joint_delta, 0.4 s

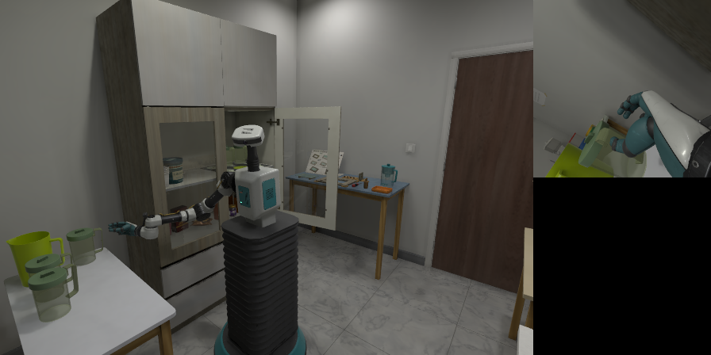R joints 14 44 83 133 45 0, 572 -607 934, 97 -22 9, -22 -97 0, 44, tips 15 17 124, 24 76 125, 6 76 125, -10 40 66, -22 39 59. Torso joints 299. Base. Camera 965 1062 1558, -68 -70 -23, -71 70 -1

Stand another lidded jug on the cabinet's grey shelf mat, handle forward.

R626425362417424490501t500500500i500500500m500500500r500500500l500501499 B500500500
